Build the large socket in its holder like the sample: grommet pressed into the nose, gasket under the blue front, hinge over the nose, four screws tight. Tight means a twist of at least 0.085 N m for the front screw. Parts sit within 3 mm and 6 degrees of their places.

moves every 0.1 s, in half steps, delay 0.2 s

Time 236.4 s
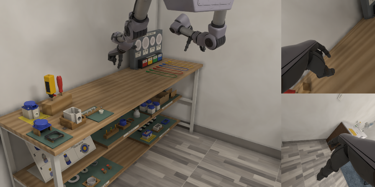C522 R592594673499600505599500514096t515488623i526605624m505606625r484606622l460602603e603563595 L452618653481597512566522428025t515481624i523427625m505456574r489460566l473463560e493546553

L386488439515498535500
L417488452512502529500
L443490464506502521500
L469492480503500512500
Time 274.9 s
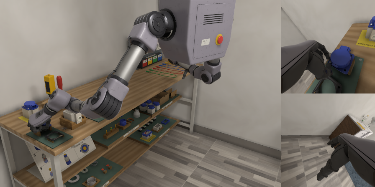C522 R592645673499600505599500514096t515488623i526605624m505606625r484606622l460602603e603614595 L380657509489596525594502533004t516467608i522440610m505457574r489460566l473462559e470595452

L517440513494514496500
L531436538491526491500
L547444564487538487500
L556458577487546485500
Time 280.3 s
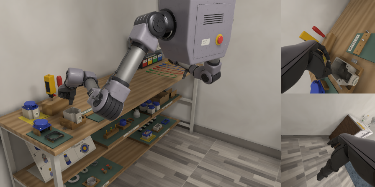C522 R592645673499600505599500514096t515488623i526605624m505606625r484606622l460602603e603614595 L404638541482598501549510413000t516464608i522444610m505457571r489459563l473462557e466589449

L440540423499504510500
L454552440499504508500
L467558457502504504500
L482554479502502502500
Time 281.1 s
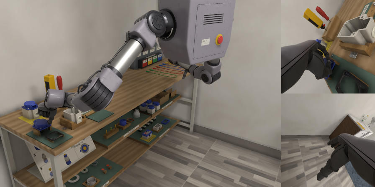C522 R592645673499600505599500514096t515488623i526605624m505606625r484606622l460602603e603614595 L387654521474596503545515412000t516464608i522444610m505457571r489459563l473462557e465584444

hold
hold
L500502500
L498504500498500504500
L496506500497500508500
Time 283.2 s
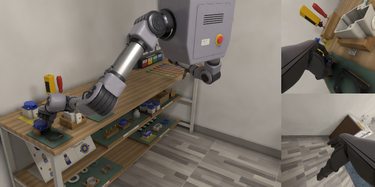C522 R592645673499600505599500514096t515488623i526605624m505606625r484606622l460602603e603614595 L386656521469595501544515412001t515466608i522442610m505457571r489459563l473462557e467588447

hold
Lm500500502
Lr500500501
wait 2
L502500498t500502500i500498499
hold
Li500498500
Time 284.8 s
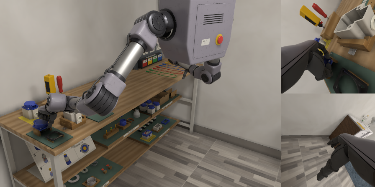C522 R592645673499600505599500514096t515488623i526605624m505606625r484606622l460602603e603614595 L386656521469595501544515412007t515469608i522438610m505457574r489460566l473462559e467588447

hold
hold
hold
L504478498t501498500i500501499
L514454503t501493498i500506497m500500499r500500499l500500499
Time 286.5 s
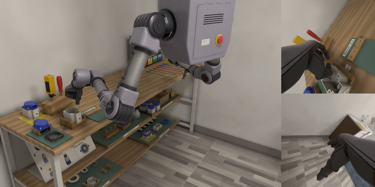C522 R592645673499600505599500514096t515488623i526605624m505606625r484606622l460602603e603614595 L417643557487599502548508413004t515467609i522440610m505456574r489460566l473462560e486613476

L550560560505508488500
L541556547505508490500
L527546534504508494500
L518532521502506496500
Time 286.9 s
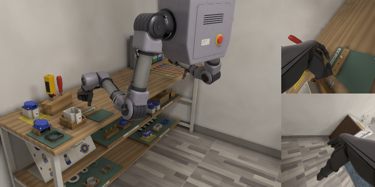C522 R592645673499600505599500514096t515488623i526605624m505606625r484606622l460602603e603614595 L429655571496600505543506410004t515467609i522440610m505456574r489460566l473462560e497618491

L509518511
hold
hold
hold
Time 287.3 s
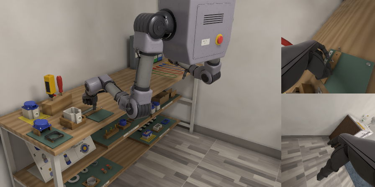C522 R592645673499600505599500514096t515488623i526605624m505606625r484606622l460602603e603614595 L433660576499600507540506408004t515467609i522440610m505456574r489460566l473462560e499618494

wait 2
L499510508
L501518514
L501522514
L499520508
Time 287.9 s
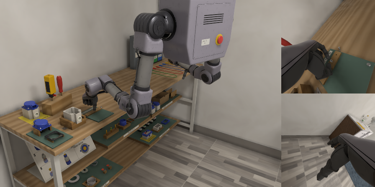C522 R592645673499600505599500514096t515488623i526605624m505606625r484606622l460602603e603614595 L433662577499600507540506408004t515467609i522440610m505456574r489460566l473462560e499618496

L500514502
hold
hold
hold
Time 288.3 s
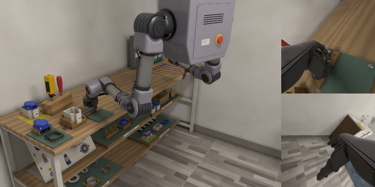C522 R592645673499600505599500514096t515488623i526605624m505606625r484606622l460602603e603614595 L433665578499600507540506408004t515467609i522440610m505456574r489460566l473462560e500618497

Lt500496500i500503500
Lt500495500i500505500
Lt500495500
Lt500499500
Lt501500499i500501499m500500499r500500499l500500499
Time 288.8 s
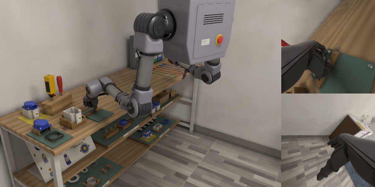C522 R592645673499600505599500514096t515488623i526605624m505606625r484606622l460602603e603614595 L433665578499600507540506408000t515464609i522443610m505456574r489460566l473462560e500618497

Lm500500497r500500498l500500498
Lt501498499i500502499r500500497
Lt500498499m500500497l500500498
hold
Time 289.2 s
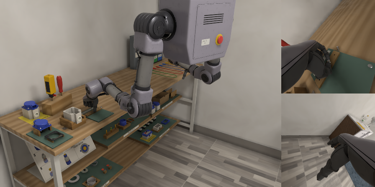C522 R592645673499600505599500514096t515488623i526605624m505606625r484606622l460602603e603614595 L433665578499600507540506408000t516464608i522444609m505456572r489460564l473462558e500618497

hold
L498478498
L492454493500500498500
L474436478500500494500
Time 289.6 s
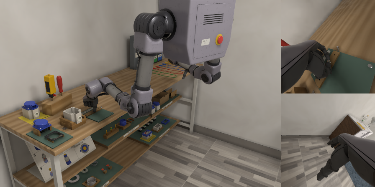C522 R592645673499600505599500514096t515488623i526605624m505606625r484606622l460602603e603614595 L433664578499600507540506408000t515464608i522444610m505456570r489460563l473462557e500618497

L451432458499502490500
L434434441497502488500
L427440434497502486500
L425450430499498484500
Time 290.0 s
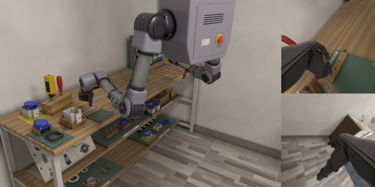C522 R592645673499600505599500514096t515488623i526605624m505606625r484606622l460602603e603614595 L425650570505600506539504408000t515464608i522444610m505456570r489460563l473462557e486615487

L421458428501496482500
L419466426501492484500
L417470426501490484500
L420478424501486486500
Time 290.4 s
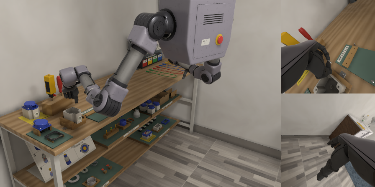C522 R592645673499600505599500514096t515488623i526605624m505606625r484606622l460602603e603614595 L409641556516599506542499409000t515464608i522444610m505456570r489460563l473462557e463600469

L418486424503482486500
L418496422505480488500
L420504424507478490500
L418512420507476492500
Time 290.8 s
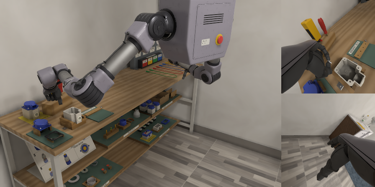C522 R592645673499600505599500514096t515488623i526605624m505606625r484606622l460602603e603614595 L393638541524596510551496414000t515464608i522444610m505456570r489460563l473462557e452583459

L422520422506474494500
L424530424508472497500
L429540428510472499500
L442548443508478501500
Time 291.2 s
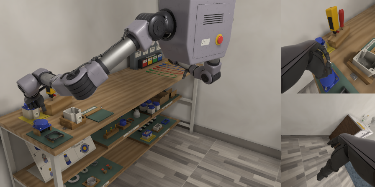C522 R592645673499600505599500514096t515488623i526605624m505606625r484606622l460602603e603614595 L377642525526594520566498425000t515464608i522444610m505456570r489460563l473462557e448577457

L461552461506486500500
L481552483504492500500
L498542498
L504526502
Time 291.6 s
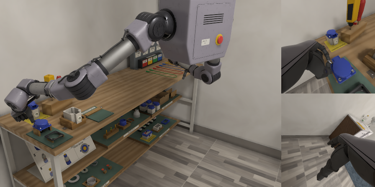C522 R592645673499600505599500514096t515488623i526605624m505606625r484606622l460602603e603614595 L368651516524593528574501433000t515464608i522444610m505456570r489460563l473462557e447581464

hold
hold
hold
hold
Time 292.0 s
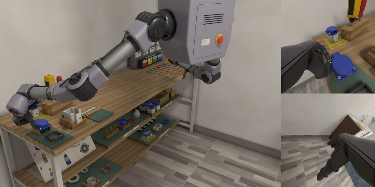C522 R592645673499600505599500514096t515488623i526605624m505606625r484606622l460602603e603614595 L368655517524593528574501433000t515464608i522444610m505456570r489460563l473462557e447583466

L500500500498500502500
L500504502496500506500
L502508502493498510500
L504512502
L504512502
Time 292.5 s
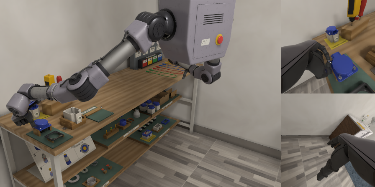C522 R592645673499600505599500514096t515488623i526605624m505606625r484606622l460602603e603614595 L368655517521594526574502433000t515464608i522444610m505456570r489460563l473462557e448584465

L500506502498500500500
L500502502
hold
hold
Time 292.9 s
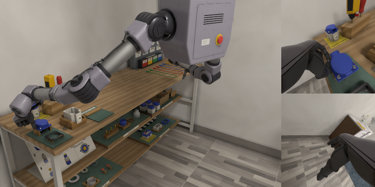C522 R592645673499600505599500514096t515488623i526605624m505606625r484606622l460602603e603614595 L368657517519595524575502434000t515464608i522444610m505456570r489460563l473462557e449585465

Lt500499500
Li500501500
Lt500501500i500499500
hold
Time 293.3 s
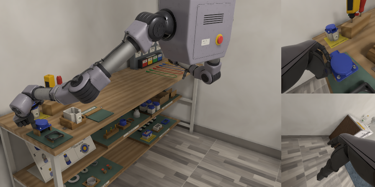C522 R592645673499600505599500514096t515488623i526605624m505606625r484606622l460602603e603614595 L368657517519595524575501434000t515464608i522444610m505456570r489460563l473462557e449585465

Lt500501500i500499500
Lt500502500i500499500
Lt500502500i500498500
Li500497500
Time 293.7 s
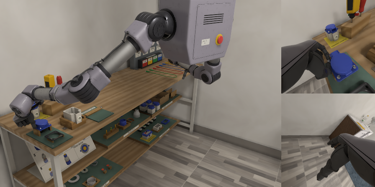C522 R592645673499600505599500514096t515488623i526605624m505606625r484606622l460602603e603614595 L368657517519595524575501434000t515465608i522443610m505456570r489460563l473462557e449585465

Lm500500502r500500502l500500501
Lm500500503l500500502
Lm500500503r500500502
hold
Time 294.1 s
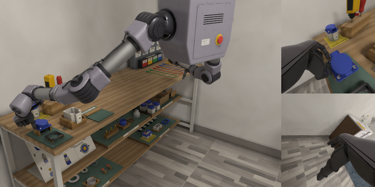C522 R592645673499600505599500514096t515488623i526605624m505606625r484606622l460602603e603614595 L368657517519595524575501434004t515467608i522440610m505456571r489460564l473462557e449585465

Lm500500501r500500501l500500501
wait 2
L496478496
L498454496500502500500
L515440517496514502500
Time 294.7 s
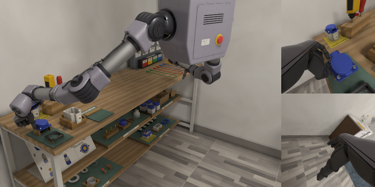C522 R592645673499600505599500514096t515488623i526605624m505606625r484606622l460602603e603614595 L368656517519595524575501434004t515467608i522440610m505456574r489460566l473462560e449584464

L541442545490526501500
L561454571488536501500
L570464582486542501500
L572476584488548501500
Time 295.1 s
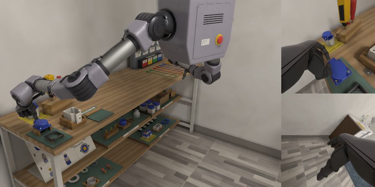C522 R592645673499600505599500514096t515488623i526605624m505606625r484606622l460602603e603614595 L375644524521597515564498423004t515467608i522440610m505456574r489460566l473462560e448580459

L574482584490552501500
L574490586492554499500
L576496586494556500500
L578502588496558500500
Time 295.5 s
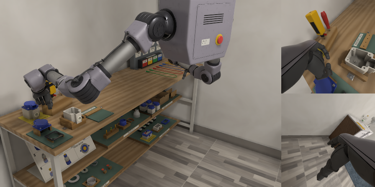C522 R592645673499600505599500514096t515488623i526605624m505606625r484606622l460602603e602614595 L390641541522597500533492406004t515467608i522440610m505456574r489460566l473462560e450588469

L576508584498560498500
L574514582498562498500
L574518582500564498500
L574524582504564498500
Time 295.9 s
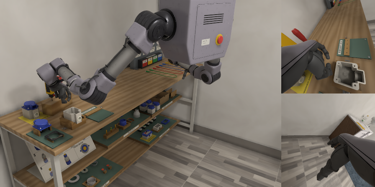C522 R592645673499600505599500514096t515488623i526605624m505606625r484606622l460602603e602614595 L406642558520597488491490401004t515467608i522440610m505456574r489460566l473462560e454598490

L574528582506564498500
L572534578506566498500
L572538580508568499500
L568544575510566497500
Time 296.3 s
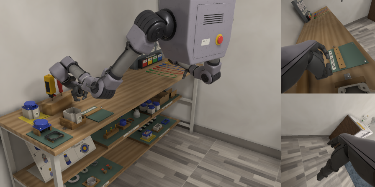C522 R592645673499600505599500514096t515488623i526605624m505606625r484606622l460602603e602614595 L421648574514598484447494415004t515467608i522440610m505456574r489460566l473462560e461602514

L567546571510562497500
L558546561508554499500
L546544550508546501500
L535538537506536498500
